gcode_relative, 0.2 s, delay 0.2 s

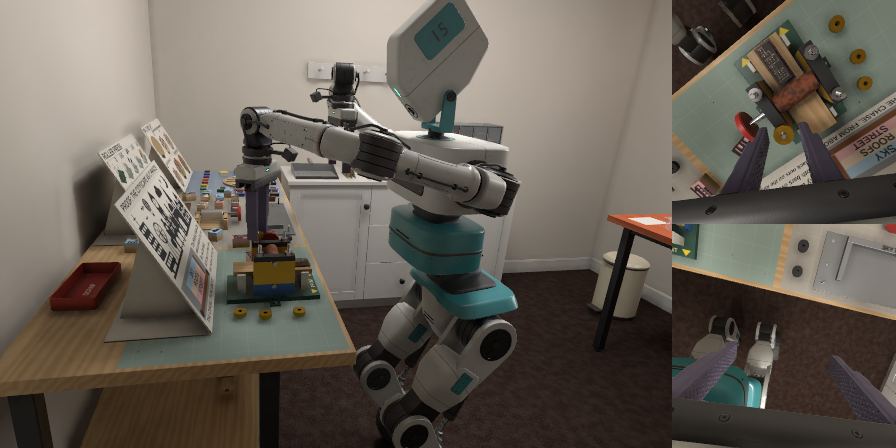R 261 -216 1082, 0 0 -100, 0 -100 0, 128. L 540 42 971, 0 0 -100, 53 85 0, 42. Base. Camera 676 1054 1327, -30 -90 -31, -95 29 5

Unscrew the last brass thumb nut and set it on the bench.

T2 G91 G1 X-0.7 Y0.1 Z-0.4 A0.0 B0.0 C0.0 S0.0
